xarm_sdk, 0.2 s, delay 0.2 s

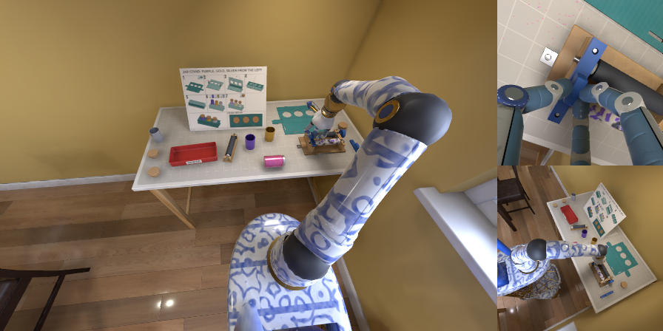R 558 -213 87, 20 1 -98, 1 -100 -1, 4, tips 0 -17 145, 4 4 145, -6 5 144. Base. Camera 12 145 644, 57 -5 -82, -9 -100 0
arm.set_servo_cartesian([558.4, -212.6, 86.6, -179.6, -11.5, 0.6])
arm.set_gripper_position(26)
arm.move_thumb(0.0, -17.1, 144.9)
arm.move_index(3.5, 4.5, 144.9)
arm.move_middle(-6.3, 4.6, 143.9)
base.move(0.0, 0.0, 0.0)

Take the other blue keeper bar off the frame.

arm.set_servo_cartesian([556.5, -211.4, 114.4, -179.5, -11.4, 0.5])
arm.set_gripper_position(195)
arm.move_thumb(0.0, 11.2, 126.4)
arm.move_index(-28.4, -16.6, 110.9)
arm.move_middle(24.3, -14.6, 113.2)
base.move(0.1, -0.1, 0.0)
